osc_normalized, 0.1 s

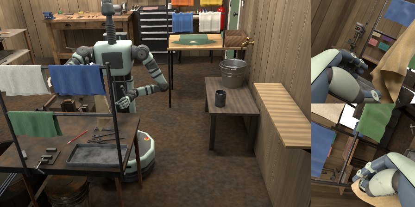R 567 -38 1132, 74 63 23, 65 -59 -49, 0, tips 11 43 101, 19 42 104, 3 44 104, -11 41 102. L 433 57 895, 67 -74 -9, -72 -63 -28, 44, tips 12 -11 104, 18 -67 105, 3 -68 105, -11 -68 102. Base. Camera 1969 364 1724, -88 -3 -47, -1 100 -4

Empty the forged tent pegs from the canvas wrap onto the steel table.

[-0.004, -0.034, 0.001, 0.048, 0.021, -0.016, 1.00, 0.000, 0.000, 0.000, 0.000, 0.000, 0.000, 0.000, 0.000, 0.000, 0.000, 0.000, 0.000, -0.002, -0.005, 0.003, -0.032, -0.023, 0.003, -0.09, 0.000, 0.000, 0.000, 0.000, 0.000, 0.000, 0.000, 0.000, 0.000, 0.000, 0.000, 0.000, 0.000, 0.000, 0.000]
